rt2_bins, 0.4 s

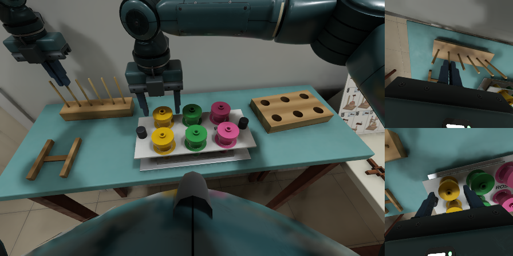R 421 79 117, 0 1 -100, 12 -99 -1, 68. L 520 370 134, 0 0 -100, 10 -99 0, 4. Base. Head 0 50. Camera 107 0 418, 64 0 -77, 0 -100 0

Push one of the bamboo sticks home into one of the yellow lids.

0 121 77 160 128 128 128 98 116 108 172 128 128 128 255 128 128 128 128 128
